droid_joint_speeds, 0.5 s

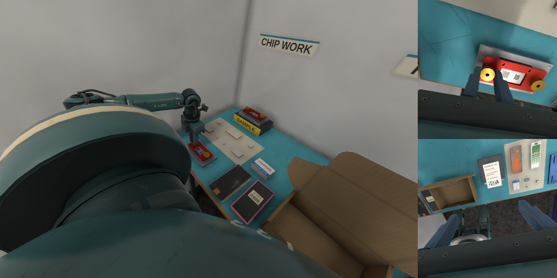R joints 156 47 -126 100 -47 101 -136, 371 -256 406, 0 0 -100, 0 -100 0, 110. L joints -42 77 32 112 -103 86 -163, 312 476 48, -2 1 -100, 3 -100 -1, 25. Torso joints 371. Base. Head 52 44. Camera 80 65 501, 45 57 -69, 79 -62 0

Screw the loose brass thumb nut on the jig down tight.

[0.00, 0.00, 0.00, 0.00, 0.00, 0.00, 0.00, 0.00, 0.10, -0.04, -0.07, 0.01, -0.04, 0.02, 1.18, 0.64, 0.000, 0.000, 0.000, 0.000, 0.00, 0.00]
